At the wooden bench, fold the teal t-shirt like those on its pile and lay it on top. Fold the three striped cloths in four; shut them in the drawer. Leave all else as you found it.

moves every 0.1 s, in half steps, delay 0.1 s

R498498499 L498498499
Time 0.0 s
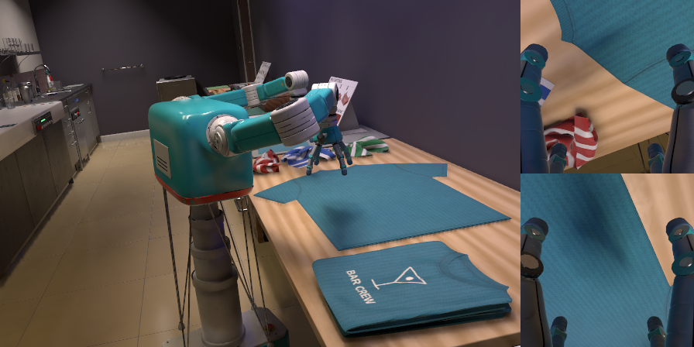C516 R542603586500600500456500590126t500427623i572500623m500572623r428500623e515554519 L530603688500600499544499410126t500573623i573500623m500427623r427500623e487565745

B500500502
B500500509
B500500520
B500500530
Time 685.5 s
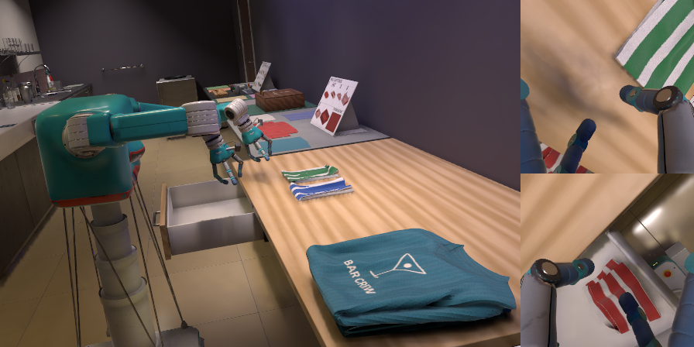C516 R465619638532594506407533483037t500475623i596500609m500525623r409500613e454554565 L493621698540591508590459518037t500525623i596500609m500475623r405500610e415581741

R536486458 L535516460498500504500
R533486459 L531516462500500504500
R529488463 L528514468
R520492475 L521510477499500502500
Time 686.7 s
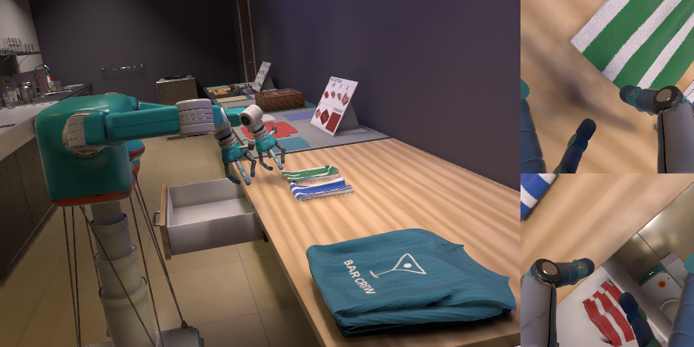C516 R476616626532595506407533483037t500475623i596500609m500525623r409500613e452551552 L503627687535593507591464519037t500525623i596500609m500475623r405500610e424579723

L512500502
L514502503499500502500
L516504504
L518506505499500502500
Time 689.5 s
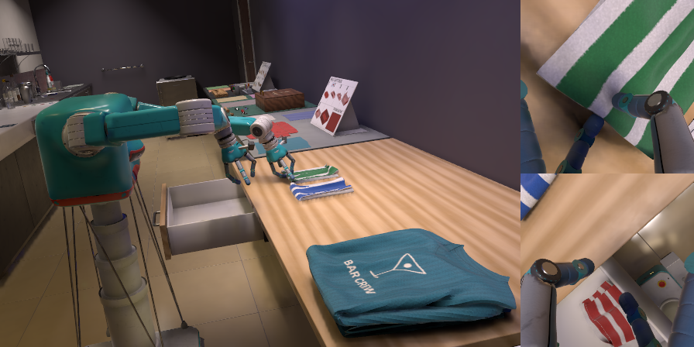C516 R476616626532595506407533483037t500475623i596500609m500525623r409500613e452551552 L512639689539592508590461518017t500516622i596500609m500485622r406500611e425581712

L502498501502500488500t500480487i495500505m500528480r504500503
L500498500503500486500t500504503i501500499m500494504r497500497
L499500502503500486500t500496498i501500499m500507497r498500498
L500498500502500483500t500486491i499500500m500520485r502500501
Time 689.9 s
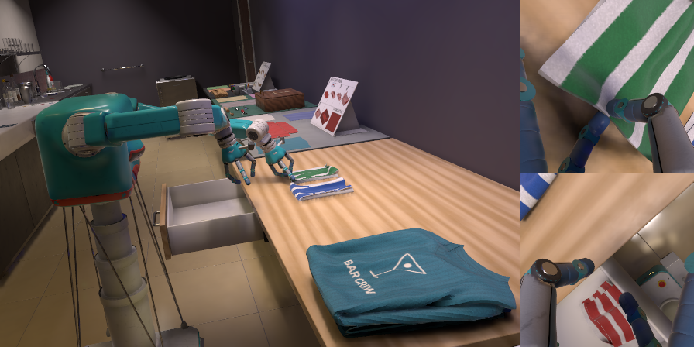C516 R476616626532595506407533483037t500475623i596500609m500525623r409500613e452551552 L513639689547588509586452517003t500509620i593500612m500493618r407500612e424583716

L498500499504500480500t500478484i497500503m500529475r505500504
L497500501506500476500i495500504r505500504
L498500499504500475500i496500503r506500504
L498498499502500483500t500479484m500528475r506500504
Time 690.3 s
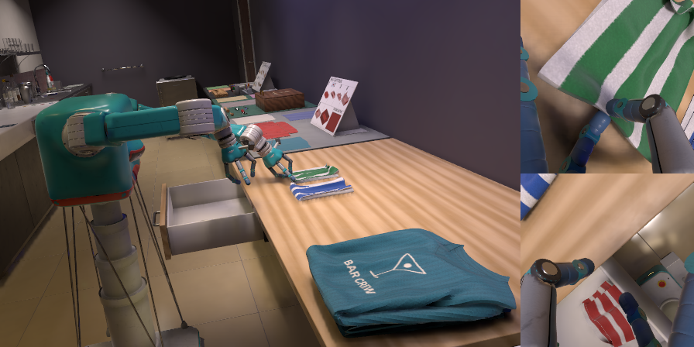C516 R476616626532595506407533483037t500475623i596500609m500525623r409500613e452551552 L514639689561578512577438515000t500508620i589500615m500495618r411500614e421587721

Li497500502r506500504
L500494500t500478483r506500503
Lm500529474r506500503
Li499500501r506500503
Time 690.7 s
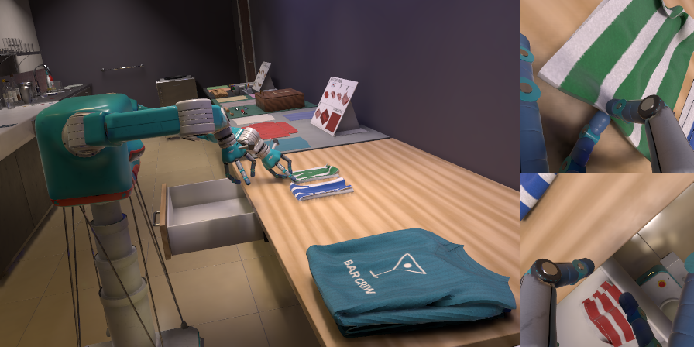C516 R476616626532595506407533483037t500475623i596500609m500525623r409500613e452551552 L514639689565575513574434515000t500508620i585500617m500495619r417500618e420589723

L498496499i498500501r505500503
Li499500501m500529473r504500502
hold
Li502500499
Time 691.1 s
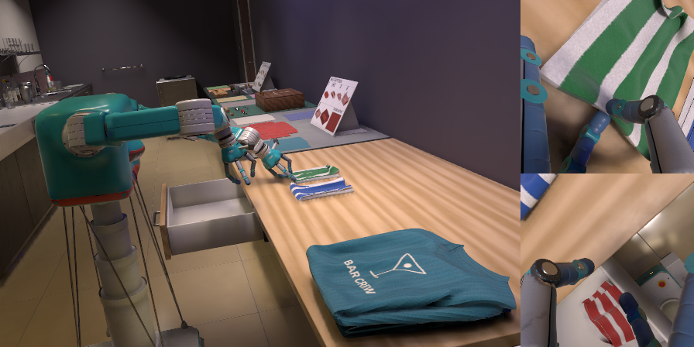C516 R476616626532595506407533483037t500475623i596500609m500525623r409500613e452551552 L514639689565575513574434515000t500508620i582500619m500495619r424500622e420589723

hold
L498496499
L498488499
L500478500
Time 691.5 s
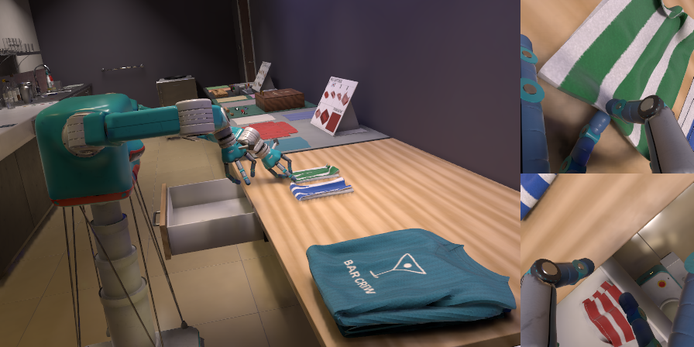C516 R476616626532595506407533483037t500475623i596500609m500525623r409500613e452551552 L514638689565575513574434515000t500508620i584500618m500495619r425500622e420589723

L502470501
L502464501
L504458502501500503500
L505456503
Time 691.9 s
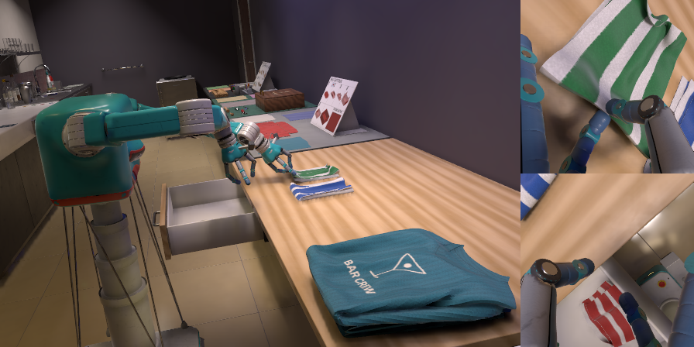C516 R476616626532595506407533483037t500475623i596500609m500525623r409500613e452551552 L515632689564575513574434515000t500508620i584500618m500495619r425500622e421586724

L506456501500500504500
L508456502499500506500
L510458503498500508500
L510458503498500508500
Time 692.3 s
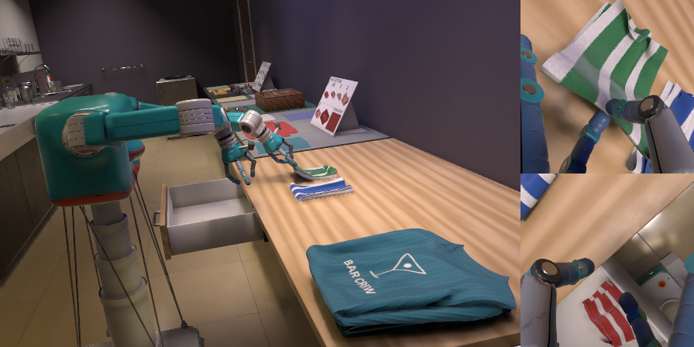C516 R476616626532595506407533483037t500475623i596500609m500525623r409500613e452551552 L517623690561578512577438515000t500508620i584500618m500495619r425500622e423581724

L508458502498500508500
L506456501498500508500
L504456502498500508500
L503456504499500506500
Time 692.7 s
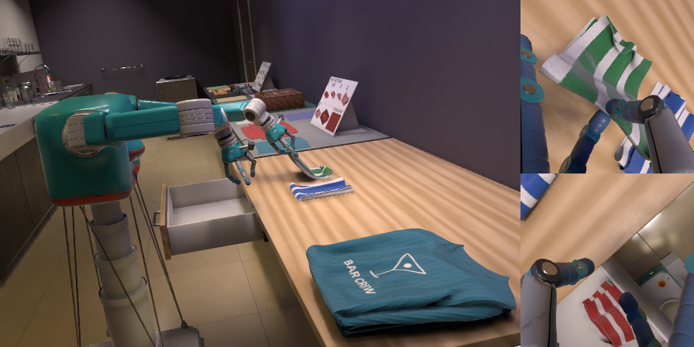C516 R476616626532595506407533483037t500475623i596500609m500525623r409500613e452551552 L518616690557582511580442516000t500508620i584500618m500495619r425500622e425574721

L503454504499502506500
L503454504500502509500
L500456504500500509500
L499456502498500508500
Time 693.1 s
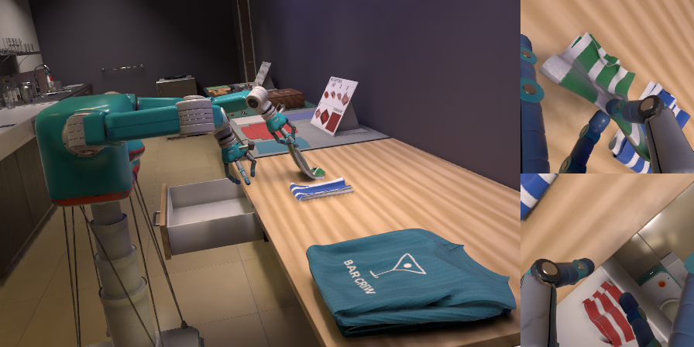C516 R476616626532595506407533483037t500475623i596500609m500525623r409500613e452551552 L519606691551585510584448516000t500508620i584500618m500495619r425500622e427568719

L500456504498502508500
L498456504497502510500
L494456503499500511500
L490456506499500511500
